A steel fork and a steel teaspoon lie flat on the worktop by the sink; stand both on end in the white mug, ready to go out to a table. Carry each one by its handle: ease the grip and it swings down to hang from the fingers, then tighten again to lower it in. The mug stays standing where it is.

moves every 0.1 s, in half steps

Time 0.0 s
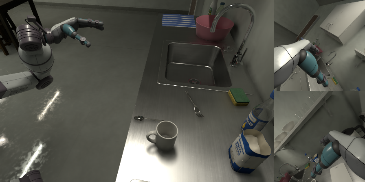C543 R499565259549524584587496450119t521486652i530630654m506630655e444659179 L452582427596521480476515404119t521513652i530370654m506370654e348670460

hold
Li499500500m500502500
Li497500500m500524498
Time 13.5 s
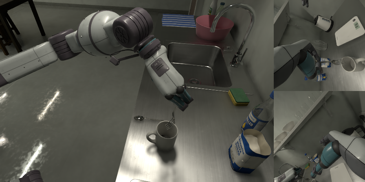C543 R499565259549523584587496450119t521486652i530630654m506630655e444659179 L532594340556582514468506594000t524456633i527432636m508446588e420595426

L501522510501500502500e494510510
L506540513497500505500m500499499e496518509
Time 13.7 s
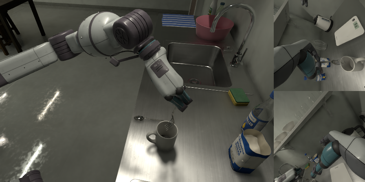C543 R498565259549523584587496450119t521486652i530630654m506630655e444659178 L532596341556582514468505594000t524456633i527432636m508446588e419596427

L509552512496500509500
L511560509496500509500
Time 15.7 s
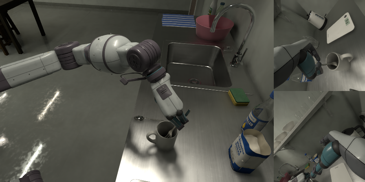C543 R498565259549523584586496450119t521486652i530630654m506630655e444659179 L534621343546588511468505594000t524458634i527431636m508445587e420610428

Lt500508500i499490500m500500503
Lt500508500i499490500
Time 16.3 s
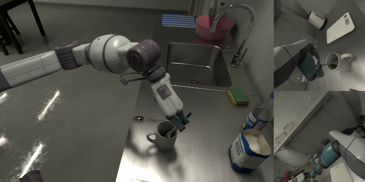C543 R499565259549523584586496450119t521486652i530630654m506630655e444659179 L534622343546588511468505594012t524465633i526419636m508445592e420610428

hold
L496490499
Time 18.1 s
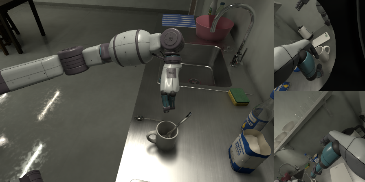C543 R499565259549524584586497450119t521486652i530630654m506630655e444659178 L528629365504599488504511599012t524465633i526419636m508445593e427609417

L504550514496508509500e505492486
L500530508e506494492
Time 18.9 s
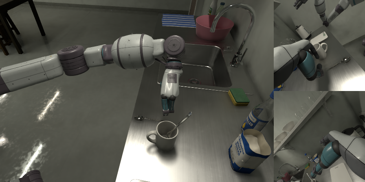C543 R499565259549523584587496450119t521486652i530630654m506630655e444659179 L528637367499599487507513599012t524465633i526419636m508445593e428608415

L472546505
L467568509500502500500
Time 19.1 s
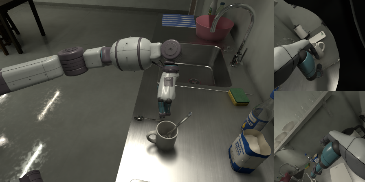C543 R498565259549523584587497450119t521486652i530630654m506630655e444659179 L524643368499599487508513599012t524465633i526419636m508445593e426612419

L475570507500502500500e478544535
L484560502e487534520
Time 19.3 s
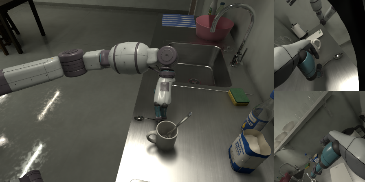C543 R498565259549524584587496450119t521486652i530630654m506630655e444659178 L522650369499599487509513599012t524465633i526419636m508445593e423617423

L494542500498502501500e494522508
L498522501
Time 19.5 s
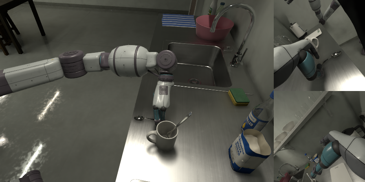C543 R499565259549523584587496450119t521486652i530630654m506630655e444659179 L522654369499599487509513599012t524465633i526419636m508445593e423619424

hold
hold
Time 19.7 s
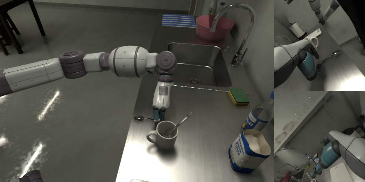C543 R499565259549524584587497450119t521486652i530630654m506630655e444659179 L522654369499599486509514599012t524465633i526419636m508445593e422620424

hold
hold
L500504500
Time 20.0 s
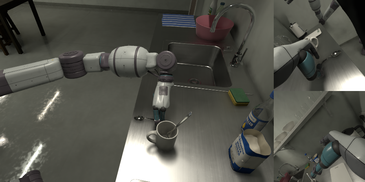C543 R498565259549523584587496450119t521486652i530630654m506630655e444659179 L522654369499599487509514599012t524465633i526419636m508445593e422620424

L500508500
L500512500
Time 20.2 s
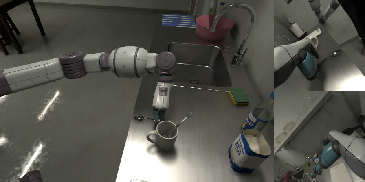C543 R498565259549523584586496450119t521486652i530630654m506630655e444659179 L522655369499599487509514599012t524465633i526419636m508445593e422620424

L500512500
L500512500
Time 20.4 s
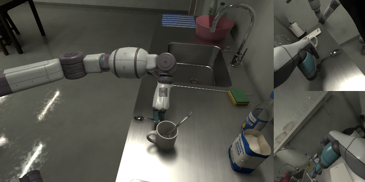C543 R499565259549523584586496450119t521486652i530630654m506630655e444659179 L522656369499599487509514599012t524465633i526419636m508445593e422621424

L500510500
L500510500
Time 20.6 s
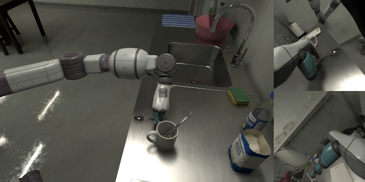C543 R499565259549523584586496450119t521486652i530630654m506630655e444659179 L522657369499599487509514599012t524465633i526419636m508445593e422622424

L500510500
L500500500
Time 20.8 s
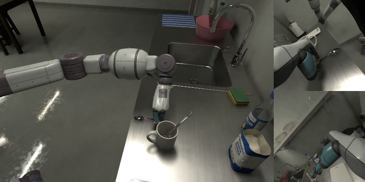C543 R498565259549523584586496450119t521486652i530630654m506630655e444659179 L522658369499599487509513599012t524464633i526419636m508445593e422622424

hold
hold
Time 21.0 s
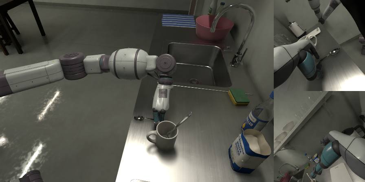C543 R499565259549523584586496450119t521486652i530630654m506630655e444659179 L522657369499599487509513599012t524465633i526419636m508445593e422622424

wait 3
Li500501499
Lt500496500i500505500
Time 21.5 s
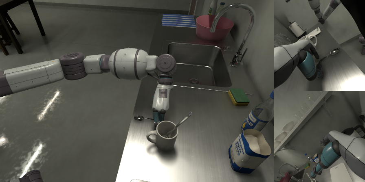C543 R498565259549523584586496450119t521486652i530630654m506630655e444659179 L522657369499599487509513599012t524465633i526420635m508445593e422622424

hold
Lt500496500i501505500
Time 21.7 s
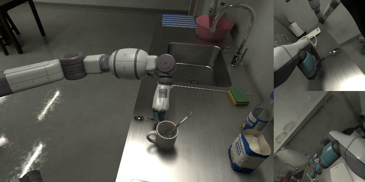C543 R498565259549523584586496450119t521486652i530630654m506630655e444659179 L522657369499599487509514599007t524461633i526423636m508445593e422622424

Li501506500
Li501506500
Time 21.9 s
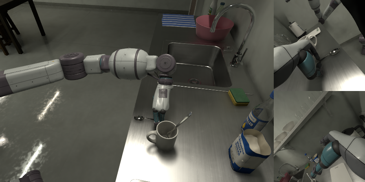C543 R499565259549523584586496450119t521486652i530630654m506630655e444659179 L522657369499599487509514599004t524460633i527427636m508445593e422622424

Lt500498500i501505500
Lt500497500i501506500
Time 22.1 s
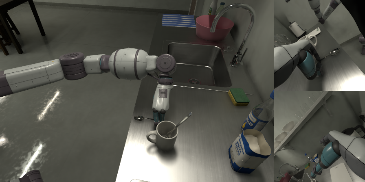C543 R498565259549523584586496450119t521486652i530630654m506630655e444659179 L522657369499599487509514599001t524459633i528430636m508445593e422622424

Lt500496500i500505500
Lt500495500i500505500
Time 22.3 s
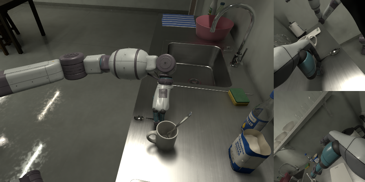C543 R499565259549523584586496450119t521486652i530630654m506630655e444659179 L522657369499599487509514599000t524457633i528433636m508445593e422622424

Lt500495500
Lt500499500i500501500
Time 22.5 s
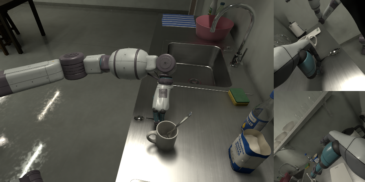C543 R498565259549523584586496450119t521486652i530630654m506630655e444659179 L522657369499599487509514599000t524455634i527434637m508445593e422622424

Lt500499499i500503498m500500499
Li501503497m500500496
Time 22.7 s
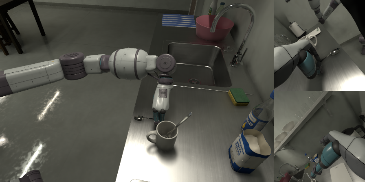C543 R498565259549523584586496450119t521486652i530630654m506630655e444659179 L522657369499599487509514599000t524456634i528434636m508445592e422622424

Lt500497498i501504497
Li501504499m500500496
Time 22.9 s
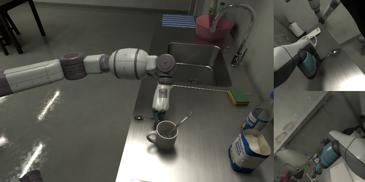C543 R499565259549523584586496450119t521486652i530630654m506630655e444659179 L522657369499599487509514599000t524456633i528434635m509445589e422622424

L500498500500498500500t500497499i500503499m500500496
L500492500502496499500
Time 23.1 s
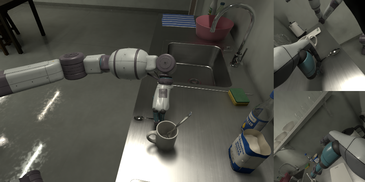C543 R499565259549523584586496450119t521486652i530630654m506630655e444659179 L522657369499599487509513599000t524456634i528435636m509445587e422622424

L500482500m500500499
L498474501
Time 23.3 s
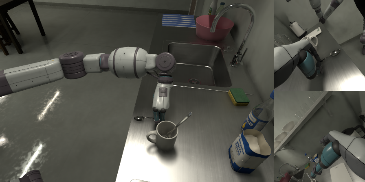C543 R499565259549523584587496450119t521486652i530630654m506630655e444659179 L522655369499599487508513599000t524456634i528435636m509445586e422621424

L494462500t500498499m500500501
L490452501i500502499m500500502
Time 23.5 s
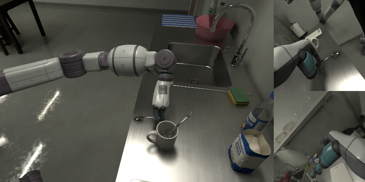C543 R499565259549523584587496450119t521486652i530630654m506630655e444659179 L521652369499599487508513599000t524456634i528435636m509445586e422620425

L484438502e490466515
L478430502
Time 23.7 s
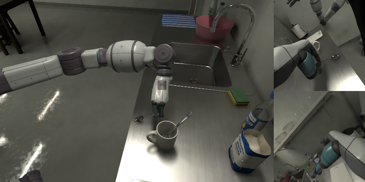C543 R499565259549523584587497450119t521486652i530630654m506630655e444659179 L519644369499599487508513599000t524456634i528434636m509445588e421617426

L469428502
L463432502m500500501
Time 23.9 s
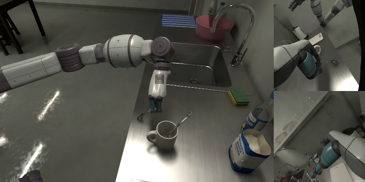C543 R498565259549523584587496450119t521486652i530630654m506630655e444659179 L516637369500599488508512599000t524456634i528434636m509445588e419613428

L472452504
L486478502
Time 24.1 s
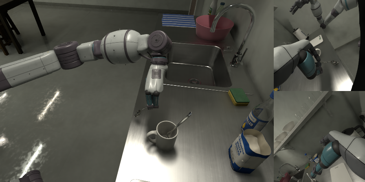C543 R498565259549523584587496450119t521486652i530630654m506630655e444659179 L513633369500599488508512599000t524456634i528434636m509445588e418611431

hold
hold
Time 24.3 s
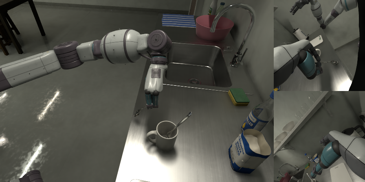C543 R499565259549523584587497450119t521486652i530630654m506630655e444659179 L513633370499599487508513599000t524456634i528434636m509445588e417611431

L503476495e506482492
L506450490e508466485
